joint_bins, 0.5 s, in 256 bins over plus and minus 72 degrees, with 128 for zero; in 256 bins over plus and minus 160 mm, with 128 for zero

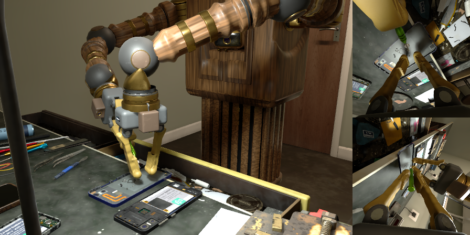R joints 73 25 86 82 -73 -20 -126, 564 49 63, 29 81 -50, 17 47 87, 8. L joints 95 12 58 56 113 67 -72, 595 131 31, -1 0 -100, -94 34 0, 13. Torso joints 333. Camera 989 571 296, -72 -64 -27, -67 74 0

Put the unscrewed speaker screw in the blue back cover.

126 123 128 122 129 128 125 0 126 128 127 128 127 126 128 34 128
